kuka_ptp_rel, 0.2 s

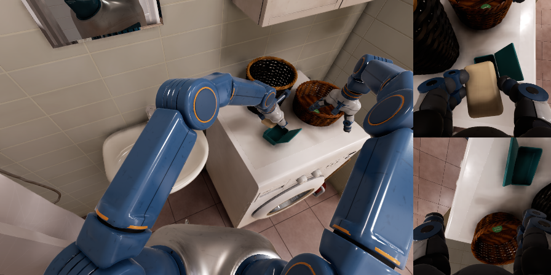R joints 22 58 -2 48 -15 66 -65, 596 -421 180, 3 4 -100, 68 73 5, 115, tips 0 -72 116, 15 71 117, -15 70 118. L joints -24 75 7 63 -22 21 78, 603 -218 151, 34 -45 -83, -79 -61 1, 44, tips 0 34 116, 16 -28 116, -15 -37 118. Torso joints 303. Camera 52 5 776, 56 5 -82, 8 -100 0

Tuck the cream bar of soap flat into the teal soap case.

R: PTP_REL {A1 0.00, A2 -0.06, A3 0.00, A4 0.10, A5 0.00, A6 -0.05, A7 0.00}
L: PTP_REL {A1 -0.63, A2 8.50, A3 1.51, A4 -12.51, A5 0.50, A6 4.13, A7 -2.14}
L: GRIP(29.1)
